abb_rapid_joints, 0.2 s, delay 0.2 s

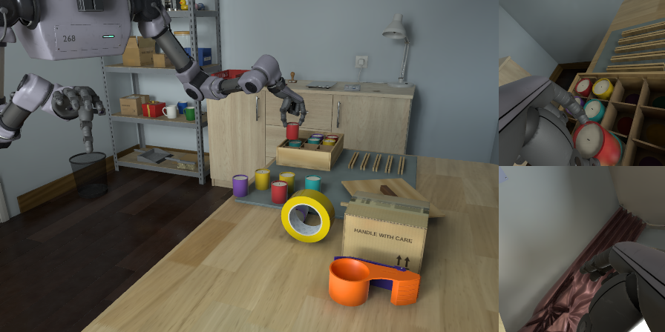R joints -17 9 140 146 36 -149, 475 -245 295, 80 -29 -53, 53 -7 84, 96, tips 15 -12 123, 26 105 124, 5 106 125, -16 106 122, -40 102 103. L joints 1 34 105 0 -93 71, 433 532 143, -1 -1 -100, -38 -93 1, 25, tips 14 -19 124, 23 -73 125, 5 -44 63, -12 -42 56, -28 -40 51. Torso joints 459. Base. Camera 1226 -632 496, -61 71 -35, 76 65 -2
T_ROB_R: MoveAbsJ [-17.1,9.3,140.4,146.0,36.0,-149.1], vmax, fine, tool0;
T_ROB_R: g_MoveTo 96.0;
T_ROB_R: Set_thumb [15.0,-12.0,123.1];
T_ROB_R: Set_index [25.9,105.4,124.4];
T_ROB_R: Set_middle [5.0,106.3,125.3];
T_ROB_R: Set_ring [-16.1,106.2,121.7];
T_ROB_R: Set_little [-39.7,102.0,103.2];
T_ROB_L: MoveAbsJ [1.1,34.4,104.5,0.1,-92.7,71.2], vmax, fine, tool0;
T_ROB_L: g_MoveTo 24.6;
T_ROB_L: Set_thumb [13.8,-18.7,124.1];
T_ROB_L: Set_index [22.8,-72.7,125.3];
T_ROB_L: Set_middle [5.0,-43.8,63.0];
T_ROB_L: Set_ring [-11.7,-41.8,56.0];
T_ROB_L: Set_little [-27.6,-39.7,51.3];
Set_torso [459.3];
Set_base [0.0,0.0,0.0];

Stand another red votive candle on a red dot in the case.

T_ROB_R: MoveAbsJ [-17.0,9.3,140.3,145.9,36.1,-149.0], vmax, fine, tool0;
T_ROB_L: MoveAbsJ [-4.4,46.4,100.3,10.1,-85.4,79.1], vmax, fine, tool0;
T_ROB_L: g_MoveTo 9.8;
T_ROB_L: Set_thumb [17.8,-38.7,120.1];
T_ROB_L: Set_index [20.8,-54.1,120.4];
T_ROB_L: Set_middle [5.0,-44.8,63.0];
T_ROB_L: Set_ring [-11.7,-42.8,56.0];
T_ROB_L: Set_little [-27.6,-40.6,50.3];
